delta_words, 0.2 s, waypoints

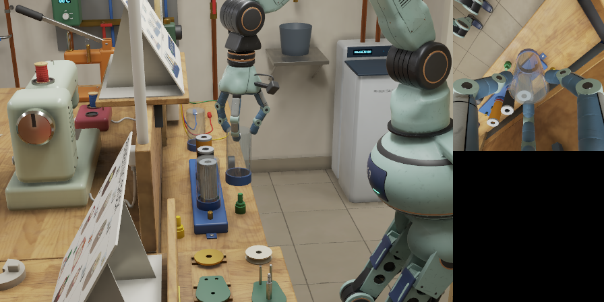R 20 521 1428, -3 100 -1, -95 -4 -31, 51, tips 0 -33 146, 30 16 146, -30 17 146. Base. Camera 747, -1 37 93, 100 2 0

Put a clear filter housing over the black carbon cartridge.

R left 7 up 25 away 48 cw 6 close 15t500517494i476487490m523487490 B500500500
